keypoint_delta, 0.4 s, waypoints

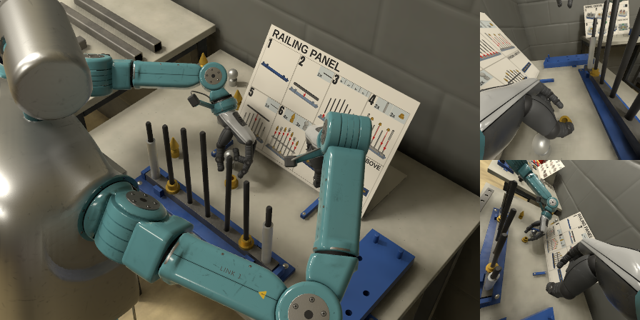R 140 856 783, 1 100 0, -8 0 100, 22, tips 15 21 124, 15 73 125, 6 43 74. L -23 1068 983, -24 82 -52, -91 0 42, 21, tips 15 -22 124, 15 -72 125, 6 -44 74. Base. Camera 1117, 0 73 69, 100 0 0

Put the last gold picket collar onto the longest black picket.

R500499501501500495500500504t500501500i500500500m500500500 L500528500504501497496501501t500500500i500501500m500500500 B499500500
